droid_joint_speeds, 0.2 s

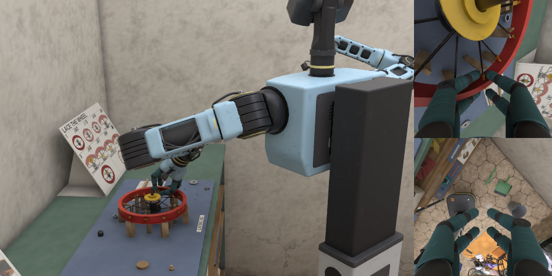R joints 112 88 -85 127 -72 111 -48, 332 -341 333, 0 0 -100, 1 -100 0, 13, tips 19 -14 131, 19 15 131, -19 15 131, -19 -14 131. L joints 63 55 -89 117 -150 78 104, 504 237 88, 54 22 -82, 68 47 57, 9, tips 18 12 132, 19 -12 131, -19 -12 131, -19 12 131. Torso joints 754. Base. Camera -688 904 683, 77 -56 -30, -59 -81 -2

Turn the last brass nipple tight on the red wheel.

[0.00, 0.00, 0.00, 0.00, 0.00, 0.00, 0.00, 0.89, 0.000, 0.000, 0.000, 0.000, 0.000, 0.000, 0.000, 0.000, 0.000, 0.000, 0.000, 0.000, -0.04, -0.07, -0.15, 0.01, -0.42, 0.07, 0.07, 0.94, 0.000, -0.010, -0.001, 0.000, 0.011, -0.001, 0.000, 0.012, -0.001, 0.000, -0.013, -0.001, 0.001, 0.000, 0.000, 0.00]
